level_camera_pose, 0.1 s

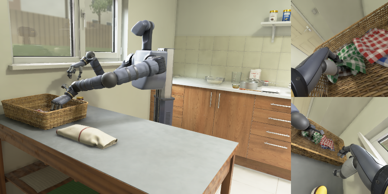R -531 221 1666, -18 97 -18, -68 -25 -69, 50, tips 15 14 124, 23 79 125, 7 79 125, -10 40 66, -22 39 59. L -554 411 1329, -25 96 -11, 49 23 84, 0, tips 14 -35 125, 25 -49 125, 6 -50 126, -10 -43 56, -22 -42 51. Base. Camera 463, 1 21 98, 100 -4 0
R367555667482597482432475431050t500500500i500500500m500500500r500500500l500500500 L361603582475596489549523584000t500500500i500500500m500500500r500500500l500500500 B500500500

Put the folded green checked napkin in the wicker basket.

Rr499500500 L362604583474595485551527582000t506457477i491520489m498520488
